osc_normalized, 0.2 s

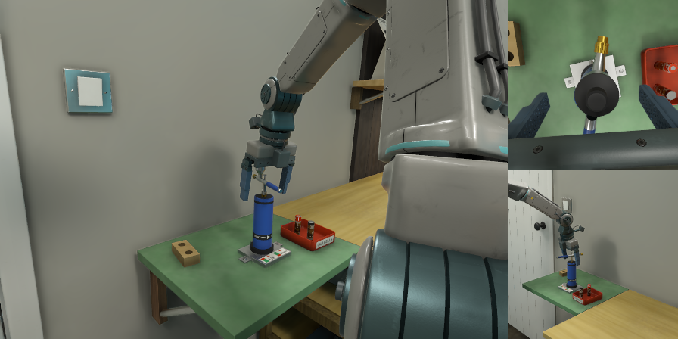R 517 -160 979, 19 2 -98, 7 -100 -1, 105. Base. Camera -28 217 1174, 83 -52 -21, -53 -85 3

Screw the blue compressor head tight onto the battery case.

[0.004, 0.004, 0.284, 0.000, 0.000, 0.000, -0.90, 0.000, 0.000, 0.000]
